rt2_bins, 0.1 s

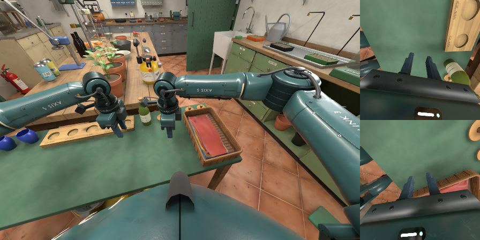R 429 39 913, 0 0 -100, 100 0 0, 32. L 431 241 913, 0 0 -100, 100 -1 0, 32. Base. Head 0 45. Camera 111 0 1296, 71 0 -71, 0 -100 0

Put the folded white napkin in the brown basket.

0 128 128 128 128 128 128 180 128 128 128 128 128 128 180 125 141 129 128 128
